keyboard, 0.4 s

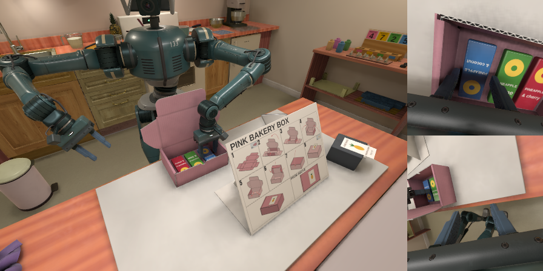R -366 456 504, 54 84 3, -74 50 -46, 55. L 12 577 624, 1 100 -1, -87 0 -50, 57. Base. Camera 1426, -1 61 79, 100 1 0

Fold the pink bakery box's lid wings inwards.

R> d33 r8 w23 k17 q20 l25 z30 L> d23 r88 w10 k9 e7 j2
